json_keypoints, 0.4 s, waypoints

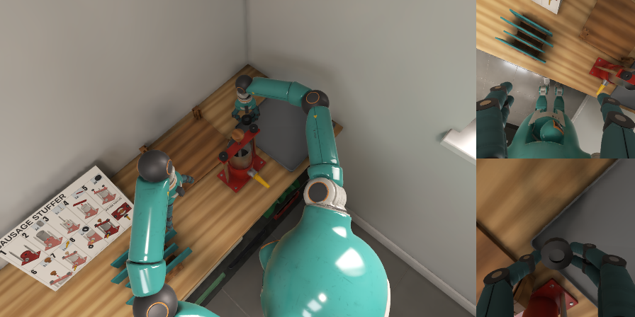R 475 -585 878, 1 -1 -100, -86 -51 0, 41, tips 0 -29 145, 12 29 146, -12 30 146. L 439 -30 1227, 0 0 -100, 0 -100 0, 126, tips 0 75 145, 12 -74 147, -12 -74 147. Base. Camera 116 169 2076, 23 -41 -88, -92 -39 -6
{"right": {"points": [473.9, -583.7, 998.2, 501.1, -568.7, 878.3, 448.4, -600.4, 878.1], "thumb": [0.0, -29.0, 145.1], "index": [11.5, 29.5, 146.5], "middle": [-11.5, 29.7, 146.4]}, "left": {"points": [438.8, -29.8, 1346.7, 438.8, -103.1, 1226.8, 438.5, 43.0, 1226.6], "thumb": [0.0, 75.1, 145.4], "index": [11.5, -74.0, 146.5], "middle": [-11.5, -74.1, 146.5]}, "base": [0.0, 0.0, 0.000]}

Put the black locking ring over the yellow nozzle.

{"right": {"points": [474.0, -583.6, 997.9, 495.1, -572.7, 877.9, 454.6, -596.5, 877.8], "thumb": [0.0, -12.5, 140.1], "index": [11.5, 15.7, 143.5], "middle": [-11.5, 17.0, 143.4]}, "left": {"points": [438.4, -29.9, 1346.5, 438.6, -103.0, 1226.6, 438.4, 43.1, 1226.5]}, "base": [-3.0, 10.3, -0.021]}
